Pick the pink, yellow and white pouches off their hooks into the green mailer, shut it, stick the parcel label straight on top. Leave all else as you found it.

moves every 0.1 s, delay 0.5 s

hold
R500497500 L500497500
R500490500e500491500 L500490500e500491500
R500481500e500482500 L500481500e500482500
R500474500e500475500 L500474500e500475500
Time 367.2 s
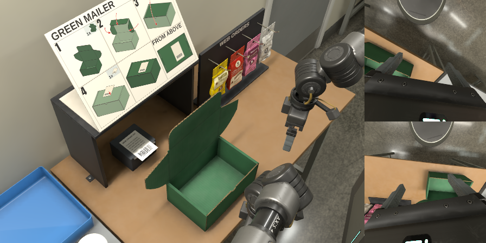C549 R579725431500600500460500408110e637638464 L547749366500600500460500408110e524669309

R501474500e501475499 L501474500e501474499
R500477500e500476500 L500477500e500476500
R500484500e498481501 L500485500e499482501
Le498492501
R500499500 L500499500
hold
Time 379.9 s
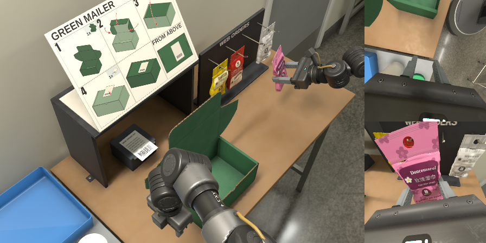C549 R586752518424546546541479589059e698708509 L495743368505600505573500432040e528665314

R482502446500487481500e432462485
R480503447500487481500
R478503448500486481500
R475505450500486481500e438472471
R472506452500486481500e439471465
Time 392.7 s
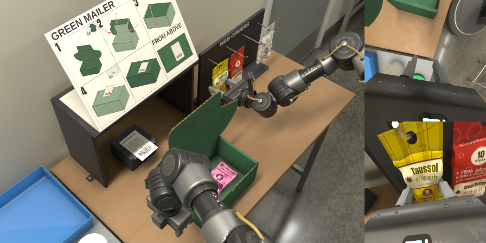C549 R533763519429519567569500573059e633707501 L494744368505600505573500432040e528665314

R522487477500492490500
R523490475500489485500
R524491472500487483500
R526491470500486482500
R525491468500486482500
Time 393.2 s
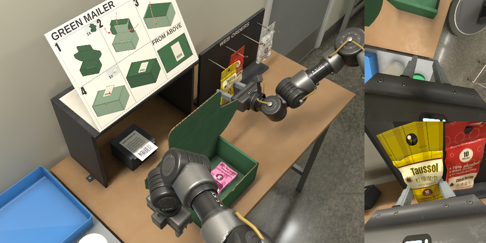C549 R541759512428520567568500573059e639703503 L494744368505600505573500432040e528665314

R524493467500487481500
R522495465500487481500
R521497464500487481500e487465490
R519498463500487481500
R517499461500487481500
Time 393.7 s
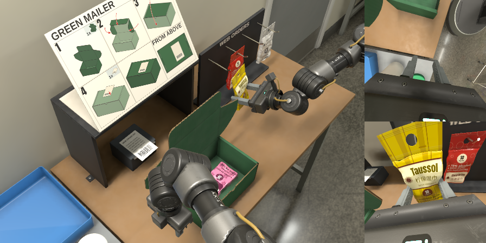C549 R553754498424540551548483586059e652702507 L494744368505600505573500432040e528665314

R513501460500487481500
R507503458500487481500
R499505459500487481500
R491507460500487481500
R484508463500487481500
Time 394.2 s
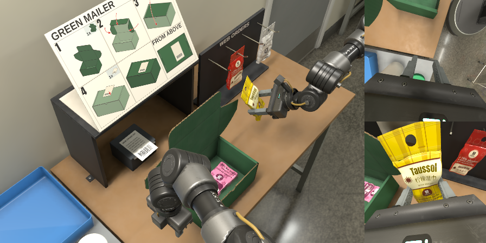C549 R563753480429562535522472594059e646688503 L494744368505600505573500432040e528665314

R480509465500486481500e463491474
R477509468500486481500e463494473
R475510471500486482500e463497471
R473510474500486482500e463499470
R472511476500486482500e462498465
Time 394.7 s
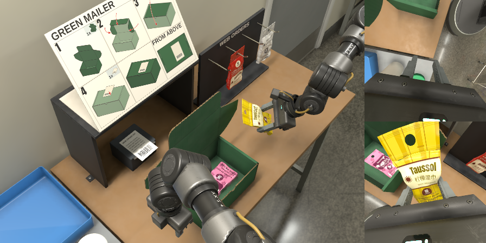C549 R563755463443579522495470595059e632680494 L494744368505600505573500432040e528665314

R472510477500487482500e462493458
R472510477500487482500e461495452
R471509477500487483500e460501447
R472509478500486483500e460507442
R473510479500487483500
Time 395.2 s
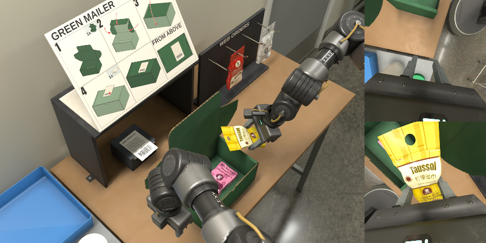C549 R550760448468594511463477590059e614678480 L494743368505600505573500432040e528665314

R476508482500488484500
R480506484501489486500
R487501490501493492500
hold
R500499501500500500500
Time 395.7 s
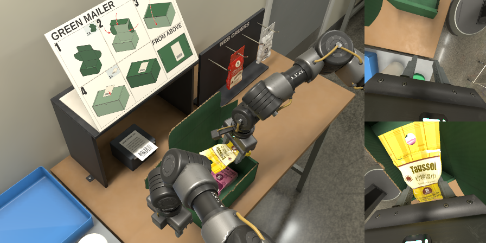C549 R536765438496600507439492579059e595679454 L494744368505600505573500432040e528665314

hold
hold
hold
hold
hold
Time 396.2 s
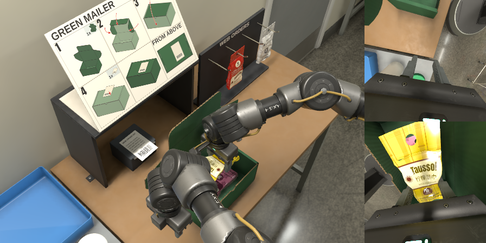C549 R531766433508599508431500572059e587685434 L494744367505600505573500432040e528665314

hold
hold
R500511500
R500523500
R500537500
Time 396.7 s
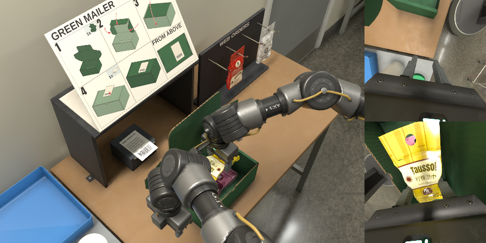C549 R531767433508599507431500572059e587685435 L494744367505600505573500432040e528665314

R499542501
R500544500
R500540499
R500528500
R500517500500500500528
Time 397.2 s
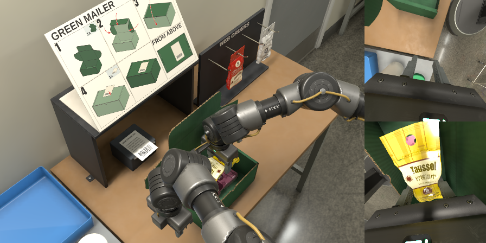C549 R531772433508599508431500572059e586689436 L494744367505600505573500432040e528665314

R500507500
hold
hold
hold
hold
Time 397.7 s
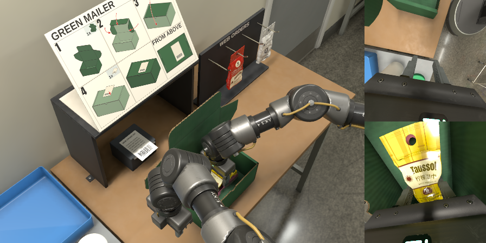C549 R531790434508599507431500572059e584700436 L494744367505600505573500432040e528665314

hold
hold
R500479500
R501458500500500501500
R501441498500503504500
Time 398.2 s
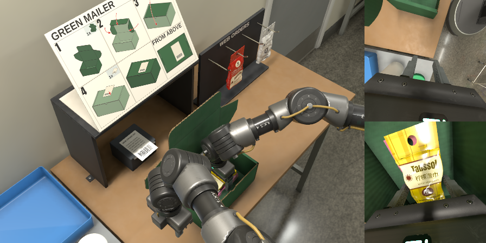C549 R531791433508599507431500572087e584701436 L494744367505600505573500432040e528665314

R505440495500506507500
R512443500500509511500
R520449509500511515500e536455556
R531465522500513517500
R541479532499513518500
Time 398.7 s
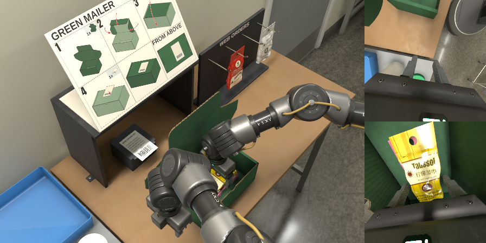C549 R531781434507599507431500572087e586691438 L494744368505600505573500432040e528665314

R546490537499513517500
R546494539499513517500
R545496539499513517500
R544496541500513517500e558501549
R542496544500513516500
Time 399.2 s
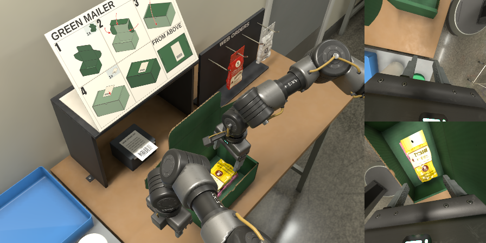C549 R541758439484598509448484584087e603674464 L494744367505600505573500432040e528665314

R540497547500513516500
R537498550500513517500
R534499552500513517500
R530500555500513517500e570527531
R527501557500513517500e573532526
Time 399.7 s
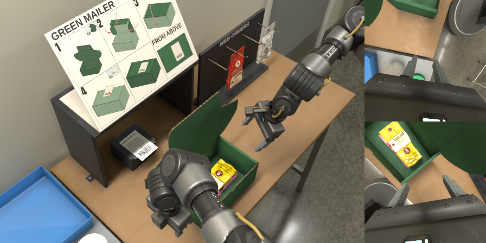C549 R562755458459590514473473592087e630674490 L494744367505600505573500432040e528665314

R524501558500513517500
R523502559500513517500
R523502560500513517500
R523501560500513517500
R523500560500513517500
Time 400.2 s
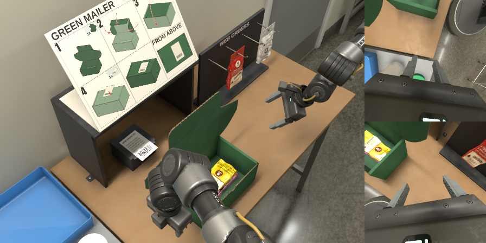C549 R578755483439576525501470595087e662685506 L494743368505600505573500432040e528665314

R523500559500513518500
R524501560501513518500
R524501560501513518500
R524500560501512518500
R522500560500512518500
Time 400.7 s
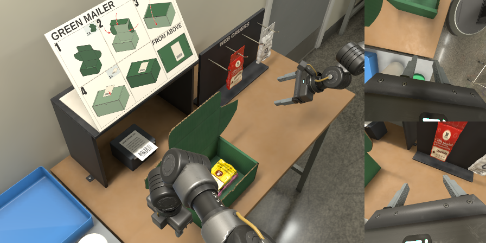C549 R588756509429559537527474593087e697705509 L494744368505600505573500432040e528665314

R515502561501513518500
R503505559501513518500
R489509548500511516500e468505513
R480509537500508512500e461503514
R482505519501504507500
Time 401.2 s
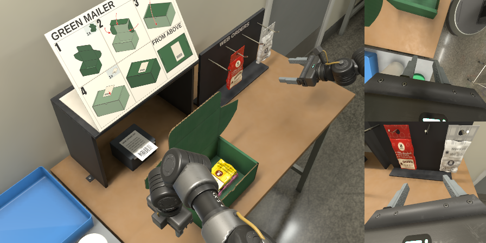C549 R599756537425539554552485584087e715713503 L494743368505600505573500432040e528665314

hold
R496499499
hold
hold
hold
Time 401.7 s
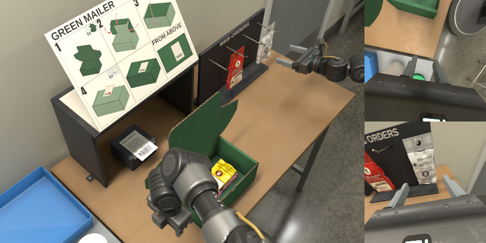C549 R598759561429521567568499573087e704715507 L494744368505600505573500432040e528665314

hold
R498500499
hold
hold
hold
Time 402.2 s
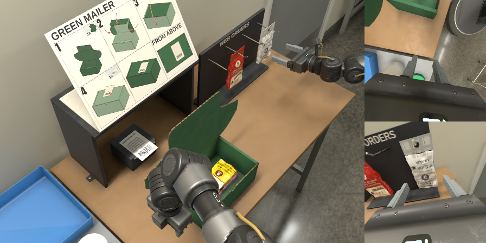C549 R597759561429519567568499573087e703715507 L494744368505600505573500432040e528665314

R492502507
R484504514
R476506521
R475507522
R476506522
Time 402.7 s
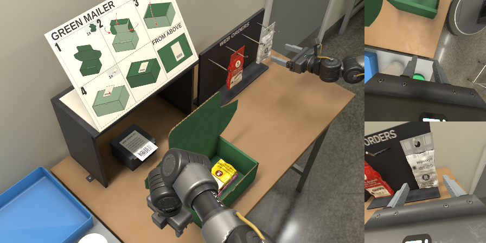C549 R596760561429519567568499573087e703715507 L494744368505600505573500432040e528665314

R480505519
R484503515
R489502510
R494501505
hold
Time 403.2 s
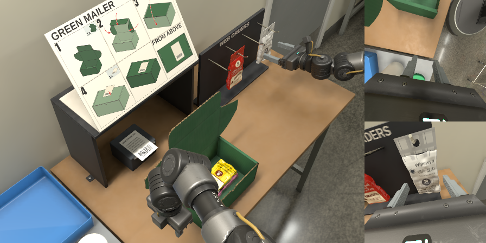C549 R587762569428519567568499573087e691717510 L494744368505600505573500432040e528665314

hold
R501499500500500500471
hold
R500500500
hold
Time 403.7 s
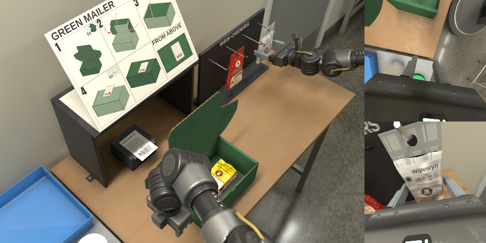C549 R581763574428519567568499573087e684718511 L494744368505600505573500432040e528665314

hold
hold
hold
hold
hold
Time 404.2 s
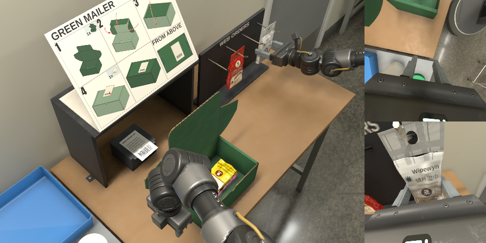C549 R582763574428519567568499573059e684718510 L494744368505600505573500432040e528665314

hold
R502499500
hold
hold
hold
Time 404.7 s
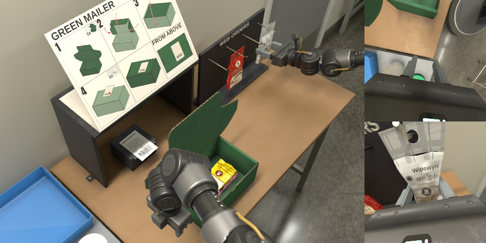C549 R582763574428519567568499573059e684718511 L494744368505600505573500432040e528665314

hold
hold
hold
hold
hold
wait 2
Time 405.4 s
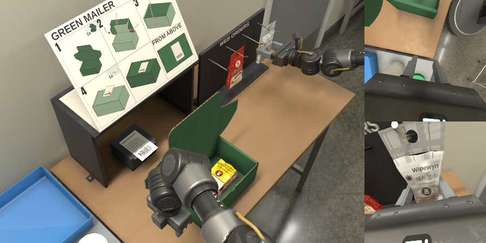C549 R582763575428519567568499573059e685718510 L494744368505600505573500432040e528665314

hold
R504498496
R509497491
R514497487
R516496485
R519491482
R522484479
R526482475500498497500
R529483470500495493500
R531484462500491488500
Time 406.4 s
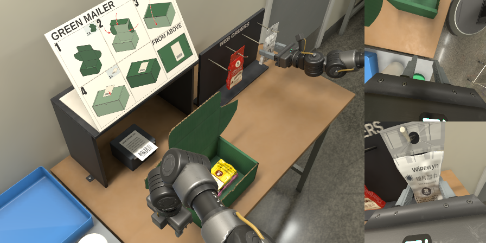C549 R586762570428519567568499573059e690717510 L494744368505600505573500432040e528665314

R529485455500488485500
R517488447500486483500
R502493442499486482500
R487497440499486482500
R479500441499487482500
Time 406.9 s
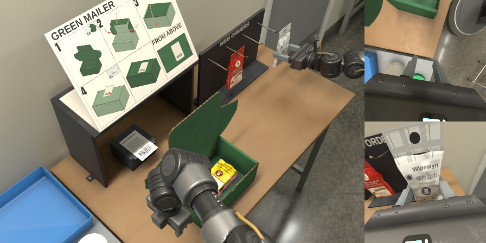C549 R599755558427525563564494576059e709714505 L494744368505600505573500432040e528665314

R475501442500486482500e464485514
R475502443500487482500e453479518
R475501442500486482500e445474517
R476502442500487482500e437470514
R476501443500487482500e432464509
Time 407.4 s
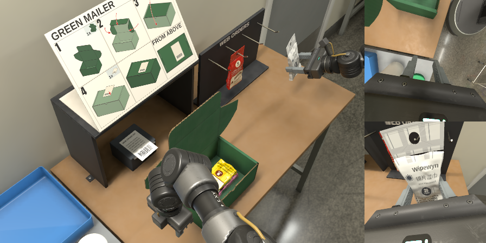C549 R598752529425548546540478589059e716711503 L494744367505600505573500432040e528665314

R476501443500487481500
R477501443500487481500
R476501443500487482500
R475501444500487482500
R473502446500487482500e425467477
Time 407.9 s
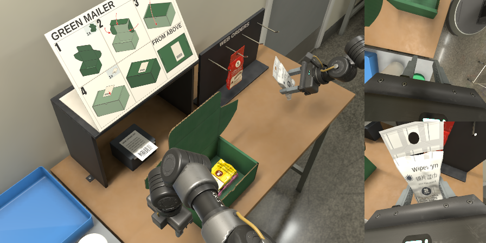C549 R587753502433568530513470595059e691699509 L494744368505600505573500432040e528665314

R471504448500487482500e427470471
R468506449500487482500
R466507452500487483500
R463509454499487483500e435486458
R461511458500487483500e438486452
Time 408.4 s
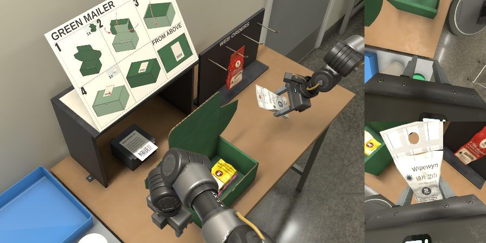C549 R575754476451585518483471594059e656683505 L494743368505600505573500432040e528665314

R459511461500487483500e439491447
R458512463500487483500
R457513466500487483500
R456515468500487483500
R456514469500487483500
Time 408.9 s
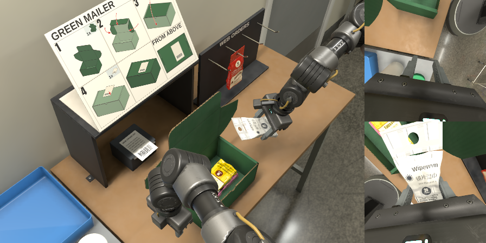C549 R560758456472595510459478589059e624674486 L494744368505600505573500432040e528665314

R461512472500489486500
R467508476501492490500
R480504486501496495500
hold
hold
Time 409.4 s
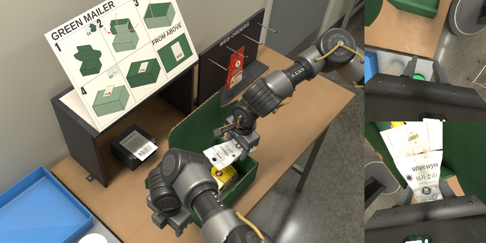C549 R538765439502600507435496576059e596678456 L494744368505600505573500432040e528665314

R500500502500500501500
hold
hold
hold
hold
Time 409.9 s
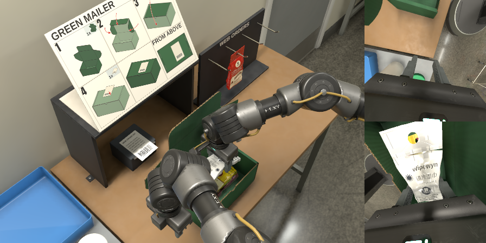C549 R531766433508599507431500572059e587685434 L494744367505600505573500432040e528665314

R501513501
R501528500
R501544500
R500549500
R500540501
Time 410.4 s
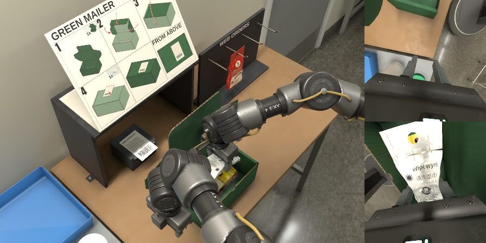C549 R531767433508599507431500572059e587685435 L494744367505600505573500432040e528665314

R500524500500500500528
R500509500
hold
hold
hold
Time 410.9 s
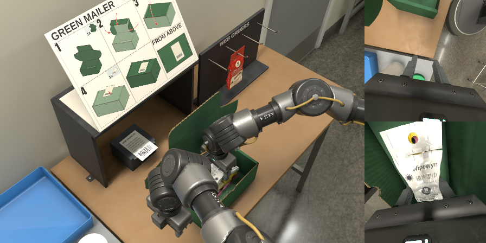C549 R531784434508599507431500572059e585696437 L494744368505600505573500432040e528665314

hold
hold
hold
hold
hold
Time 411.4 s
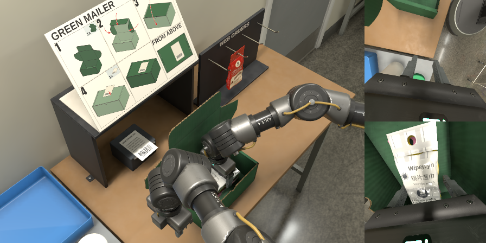C549 R531787434508599507431500572087e585698436 L494744368505600505573500432040e528665314

R500487499
R501472498
R501456497
R504448497
R507445498
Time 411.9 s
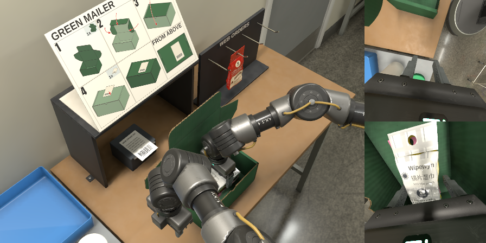C549 R531787434508599507431500572087e585698436 L494744367505600505573500432040e528665314

R512445500500500500500e516453503
R519448503
R525451505e525451514
R526457506e524459515
R522466505
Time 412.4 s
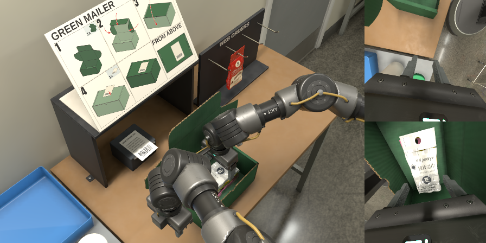C549 R532767433508599508431500572087e587684436 L494744367505600505573500432040e528665314

R513480503
R505492501
hold
hold
hold
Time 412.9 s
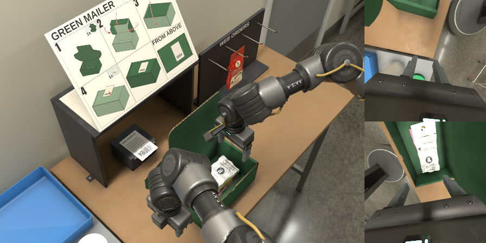C549 R543745435507599508431499572087e598664442 L495743368505600505573500432040e528665314

R501498500 L501497500
R501491500e500491500 L500491500e501491499
R500482500e500482500 L500482500e501482499
R500474500e500474499 L500474500e501474500
R500470499e501473498 L501470500e501472500
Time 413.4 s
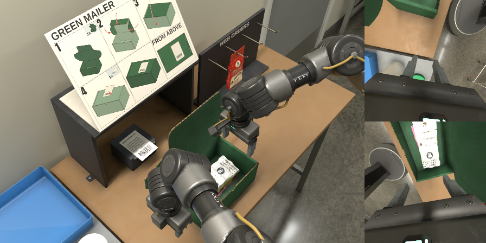C549 R543744435508599507431500572087e599662442 L494744367505600505573500432040e528665314

R500470500e501473498 L501470500e501473500
R500472500e501474499 L500473500e501474500
R500479500e500477501 L500479500e499477499
R500487500e499483503 L500487500e498483499
hold
